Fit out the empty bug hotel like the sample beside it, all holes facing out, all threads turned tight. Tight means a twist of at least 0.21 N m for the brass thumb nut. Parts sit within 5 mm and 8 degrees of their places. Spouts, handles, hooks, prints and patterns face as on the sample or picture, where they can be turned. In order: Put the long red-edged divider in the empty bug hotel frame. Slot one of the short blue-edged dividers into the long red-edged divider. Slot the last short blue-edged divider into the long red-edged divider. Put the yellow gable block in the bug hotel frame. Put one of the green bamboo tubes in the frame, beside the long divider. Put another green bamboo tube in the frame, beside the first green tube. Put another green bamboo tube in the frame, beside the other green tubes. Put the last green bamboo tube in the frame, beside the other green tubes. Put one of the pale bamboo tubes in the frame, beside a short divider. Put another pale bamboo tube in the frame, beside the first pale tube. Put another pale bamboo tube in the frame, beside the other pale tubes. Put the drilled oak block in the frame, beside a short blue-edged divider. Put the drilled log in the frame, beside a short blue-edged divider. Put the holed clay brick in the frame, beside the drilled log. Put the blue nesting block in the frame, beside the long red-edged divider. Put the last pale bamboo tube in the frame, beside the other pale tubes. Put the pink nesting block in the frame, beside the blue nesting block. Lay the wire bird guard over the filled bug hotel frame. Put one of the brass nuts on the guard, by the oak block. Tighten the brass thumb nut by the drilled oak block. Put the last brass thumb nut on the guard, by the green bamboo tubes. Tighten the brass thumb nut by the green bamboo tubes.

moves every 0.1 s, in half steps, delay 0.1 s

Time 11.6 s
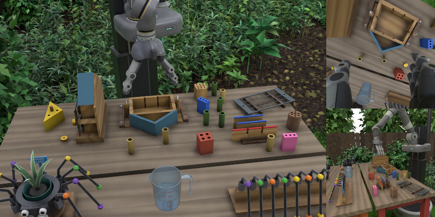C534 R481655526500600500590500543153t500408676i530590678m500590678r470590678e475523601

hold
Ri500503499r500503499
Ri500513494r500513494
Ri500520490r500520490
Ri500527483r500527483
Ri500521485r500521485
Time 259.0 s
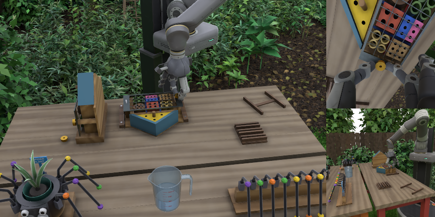C534 R508691563500600500440500580027t500474676i530603673m500523679r470595676e579569607

R500500500500394500500i500511493m500506499r500514492
R500500500500392500500t500498500i500516489m500504500r500517491
R501498502500394500500i500514490m500502500r500517490
R501498502500394500500i500511492r500514490
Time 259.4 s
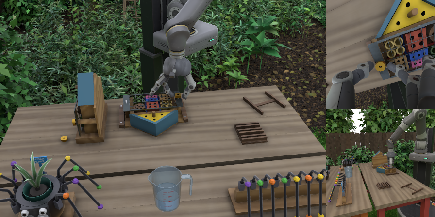C534 R508691563500600500400500509035t500470676i530614666m500528678r470611668e564556610

R500500500500394500500i500510492r500513490
R499500498500394500500
R500498500500394500500e443470508
R501498502500394500500i500502498r500502498
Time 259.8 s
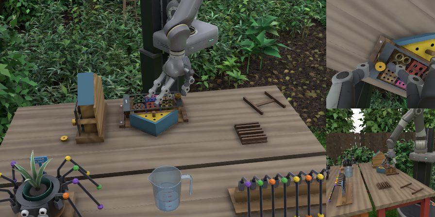C534 R508690563500600500426500433035t500470676i530623658m500528678r470623658e550547612

R500500500500394500500
R499500498500394500500
R500500500500394500500
R501500502502394499500
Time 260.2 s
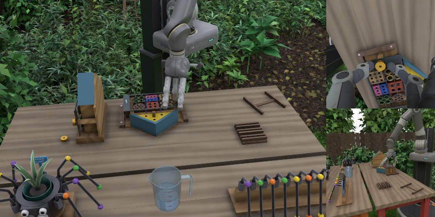C534 R508691563500600500501500400035t500470676i530625657m500528678r470624657e538542614

R498500501502394499500
R497500499500394500500
R500500500500394500500e474494505
R501500502500394500500
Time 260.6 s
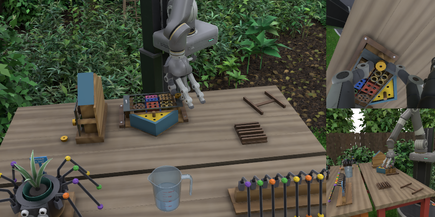C534 R508691563500600500574500433035t500470676i530625657m500528678r470624657e530540615

R500500500500394500500
R500498500500394500500
R500500500502394499500
R500500500502394499500
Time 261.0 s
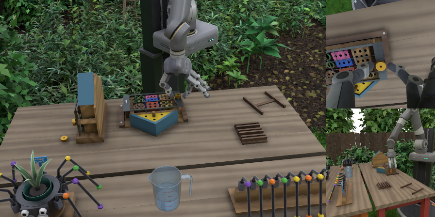C534 R508691563500600501599500510035t500470676i530625657m500528678r470624657e524540616

R499500498500396500500
R500500500499400498500
R501500502499410498500
R500500500500448500500
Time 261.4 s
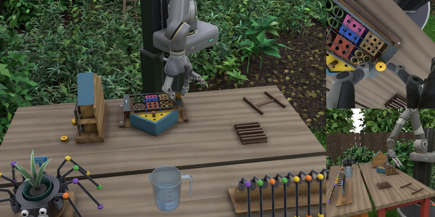C534 R508691563500600500564500577035t500470676i530625657m500528678r470624657e519539617

hold
R500500500500498500500
R500500500500500500500
Rt500504500m500495500
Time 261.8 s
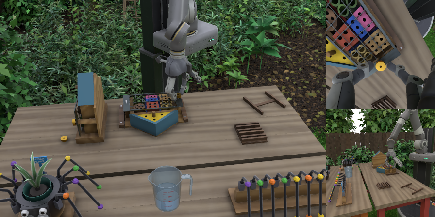C534 R508691563500600500558500581035t500470676i530625657m500528678r470624657e518539616

R500500500500502500500t500505500m500494500
Rt500505500m500494500
R499500503500502500500t500501499m500498499
Rt500504498i500498502m500492497r500498502
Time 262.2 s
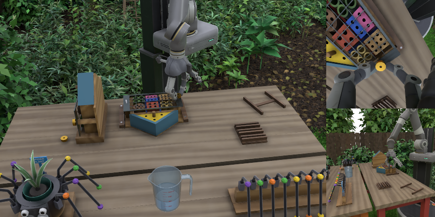C534 R508691563500600500559500581026t500474676i530625657m500523679r470624657e519539617

R500502500500502500500t500509497i500493506m500485494r500494505
R500502500500510500500t500514495i500493506m500479492r500493506e509502499
R500500500500542500500i500492506r500492506e514502500
R500500500500576500500t500513496i500492506r500492506
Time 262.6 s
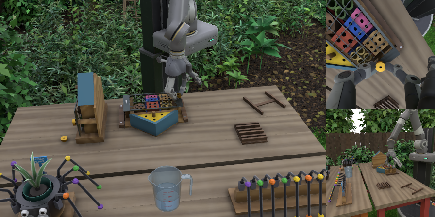C534 R508691563500600500571500571022t500476675i530617663m500521677r470617663e520539616

R500500500500596500500i500492506r500492506
R500498500500604500500i500492505r500492505
R500498500500606500500i500492505r500492505
R500500500500606500500i500492505r500492505
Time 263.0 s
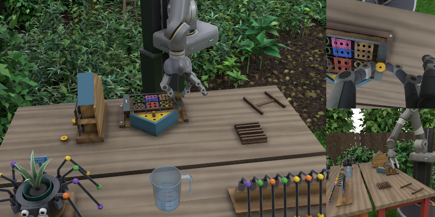C534 R508691563500600500600500500022t500476675i530607670m500521677r470607669e524540616

R500500500500606500500i500492505r500492505e531504496
R500500500500608500500i500493504m500480492r500492504
R500500500501608502500
R498498501501606502500r500495502
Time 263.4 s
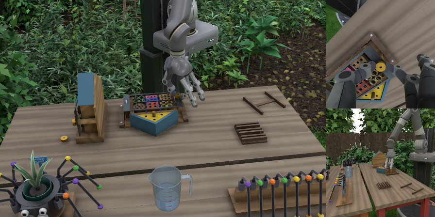C534 R508691563500600500567500426022t500476675i530599675m500521677r470598675e531541615

R498500501500606500500
R498500501500608500500e539510494
R498498501500608500500
R498500501500606500500
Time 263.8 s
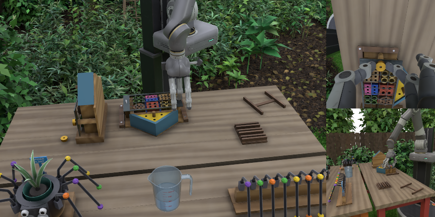C534 R508691563500600500490500400022t500476675i530599675m500521677r470596676e539543614

R498500501500606500500
R498500501501606502500e559522492
R499500503501606502500
R499500503500606500500
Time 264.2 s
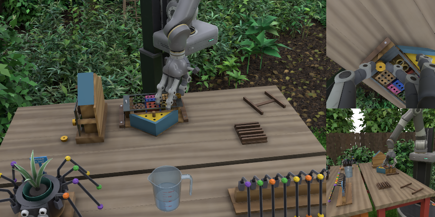C534 R508691563500600500420500440022t500476675i530599675m500521677r470596676e551548612

R499500503500606500500e567538489
R499500503500606500500
R501500502500606500500
R501498502500608500500
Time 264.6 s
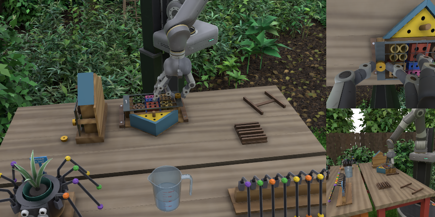C534 R508691563500600500402500519022t500476675i530599675m500521677r470596676e566557610

R500498500500608500500
R501500502500606500500
R501500502500598500500e557564489
R500498500500586500500
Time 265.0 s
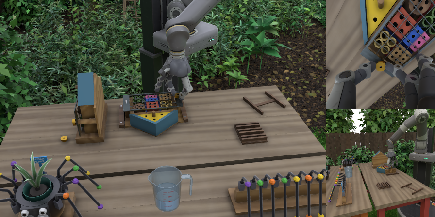C534 R507691563500600500446500584022t500476675i530599675m500521677r470596676e580571607

R502498499500552500500
hold
hold
hold
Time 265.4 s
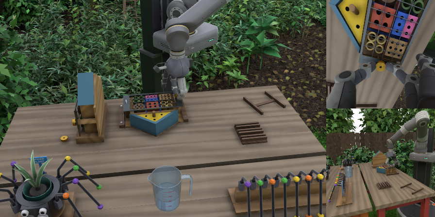C534 R508691563500600500467500595022t500476675i530599675m500521677r470596676e584575606

R501498502500500500500t500506498m500490497
R501498502500494500500t500499500m500499500
R500500500500460500500t500499500m500501500
R500500500500424500500t500498500m500502500
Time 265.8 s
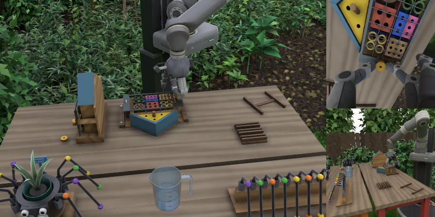C534 R508691563500600500455500590024t500475675i530599675m500523678r470596676e582573607

R500498500500404500500t500496500m500503500
R500500500500396500500
R500500500500394500500t500498500
R500498500500394500500i500503498m500501500r500504498
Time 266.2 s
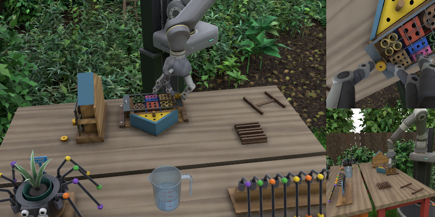C534 R508691563500600500405500532030t500472676i530599675m500525678r470596676e569559609

R500498500500392500500t500499500i500514491m500502500r500515492
R500500500500392500500i500519488r500520488
R500500500500394500500i500516489r500519488
R500500500500394500500t500499500i500512491r500513490
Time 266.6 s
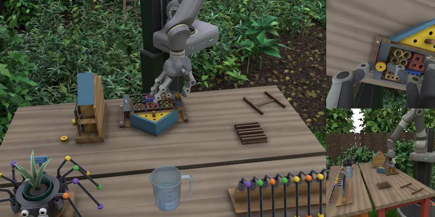C534 R508691563500600500413500451033t500471676i530616664m500527678r470615665e553549612

R501500502500394500500i500508493r500509493
R500498500500394500500i500506495r500506495e452480507
R498498501501394502500
R500500500503394501500
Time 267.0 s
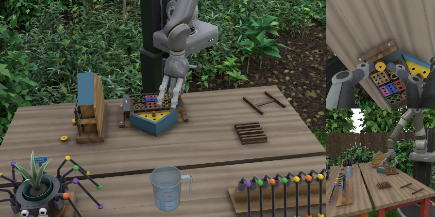C534 R508691563500600500478500402034t500470676i530624657m500527678r470624658e541543614

R500500500502394499500
R500500500500396500500
R500500500500396500500
R500500500500394500500
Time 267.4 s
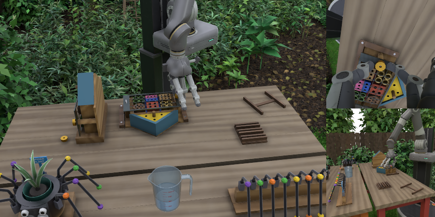C534 R508691563500600500557501418034t500470676i530625657m500527678r470624657e532541615

R499500498500394500500
R498500501502394499500
R500500500502394499500e478496503
R500500500500394500500
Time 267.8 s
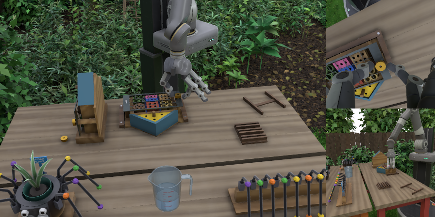C534 R508691563500600501599500487034t500470676i530625657m500527678r470624657e525540615

R501500502500394500500
R500498500500394500500
R499500498500400500500
R500500500500414500500
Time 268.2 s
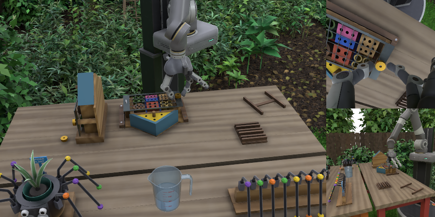C534 R508691563499600500577500563034t500470676i530625657m500527678r470624657e520539616

R501500502500450500500
R500500500502484499500
R500500500
hold
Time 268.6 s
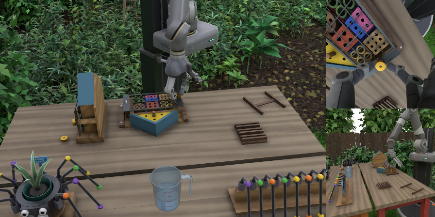C534 R508691563500600501561500579034t500470676i530625657m500527678r470624657e519539616

Rt500504500m500496500
Rm500495500
R500500500498502501500t500504500m500495500
Rt500504500m500496500
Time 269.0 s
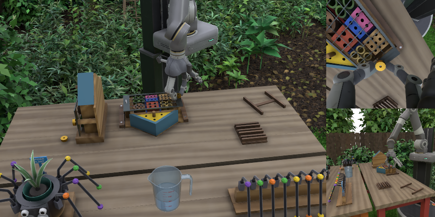C534 R508691563499600500561500579027t500474676i530625657m500524678r470624657e519539617

R498500501499502498500t500503499i500499501m500494498r500499501
Rt500508497i500493506m500486495r500493505
R500500500500508500500t500513495m500479491r500493506
R500500500500540500500i500492506r500492506
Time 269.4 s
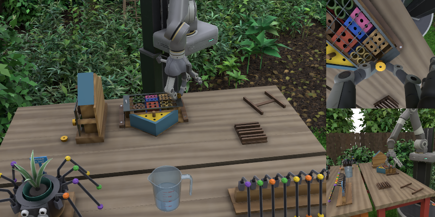C534 R508691563500600500564500577023t500476675i530620661m500521678r470619662e519539617

R500500500500574500500t500513496i500492506m500479492r500492506e519502497
R500498500500594500500i500492506r500492506
R500498500500604500500i500492505r500492505
R498500501500606500500i500492505r500492505
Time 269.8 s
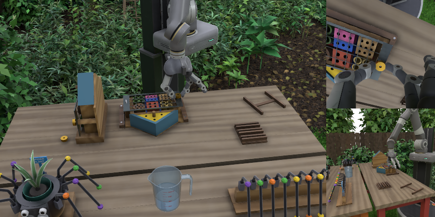C534 R508691563500600500598500519022t500476675i530610668m500521677r470610668e523539616

R498500501500606500500i500492505r500492505
R500498500500608500500i500492505r500492505
R500498500500608500500i500492504r500492504e533506495
R498500501500606500500
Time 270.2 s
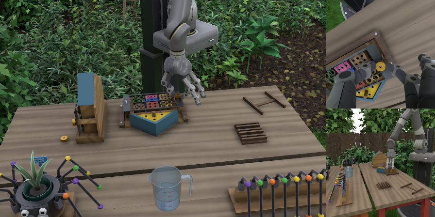C534 R508691563500600500580500440022t500477675i530600674m500521678r470600674e529540615

R500500500500606500500
R498498501500606500500i500497501r500497501
R498498501500606500500
R501500502500606500500e544514495
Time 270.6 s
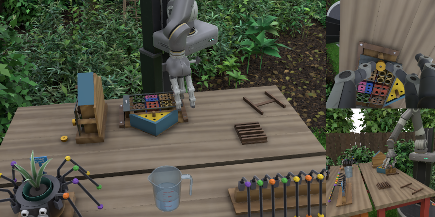C534 R508691563500600500510500400021t500477675i530596676m500521677r470595676e536542614

R501500502502608499500
R501498502500606500500
R500500500500606500500
R500500500500606500500e561528491
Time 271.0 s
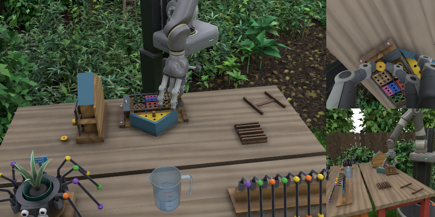C534 R508691563500600500433500426021t500477675i530595676m500521677r470595676e547546613

R500498500500606500500
R501498502500608500500
R500500500500608500500
R500500500500606500500
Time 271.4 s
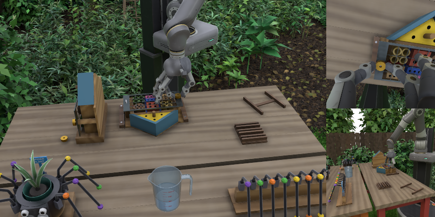C534 R508691563500600500400500501021t500476675i530595676m500521677r470595676e562554611

R500498500500606500500
R500500500500606500500e569560486
R500500500500604500500
R500498500500598500500
